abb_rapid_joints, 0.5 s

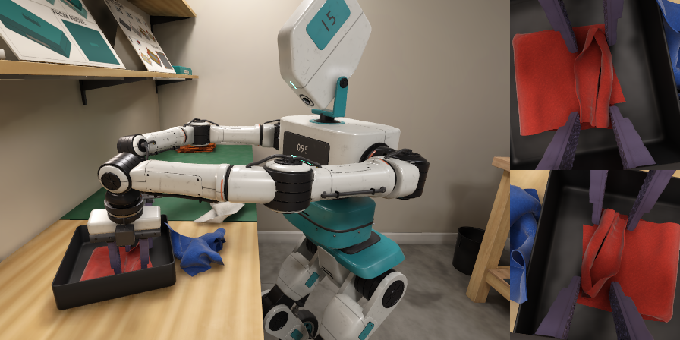R joints 91 27 -89 70 -77 76 -42, 588 -90 25, 7 34 -94, 99 -13 3, 41. L joints 94 2 -93 38 -76 84 -64, 617 16 22, 2 -20 -98, -98 17 -5, 42. Torso joints 223. Base. Camera 631 612 443, -45 -84 -31, -88 47 2
T_ROB_R: MoveAbsJ [91.4,27.2,-88.6,69.5,-77.5,76.0,-41.9], vmax, fine, tool0;
T_ROB_R: g_MoveTo 41.2;
T_ROB_L: MoveAbsJ [93.9,1.8,-93.1,38.3,-76.4,83.5,-63.9], vmax, fine, tool0;
T_ROB_L: g_MoveTo 42.1;
Set_torso [223.0];
Set_base [0.0,0.0,0.0];

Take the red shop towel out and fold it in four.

T_ROB_R: MoveAbsJ [91.4,27.6,-88.6,70.7,-77.6,75.8,-41.1], vmax, fine, tool0;
T_ROB_R: g_MoveTo 21.2;
T_ROB_L: MoveAbsJ [93.9,2.1,-93.1,39.0,-76.4,83.4,-63.5], vmax, fine, tool0;
T_ROB_L: g_MoveTo 32.1;
Set_base [0.1,0.0,0.0];
